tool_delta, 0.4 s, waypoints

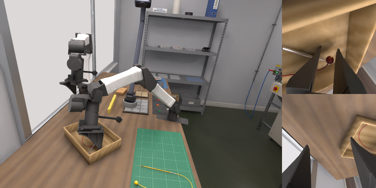R -294 360 798, -5 99 -15, 95 1 -30, 75. L -139 490 554, 2 89 -45, 40 -42 -81, 28. Camera 511, 3 38 92, 100 -9 0

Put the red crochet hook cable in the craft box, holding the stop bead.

R500500500500500500500 L502501496500501501500
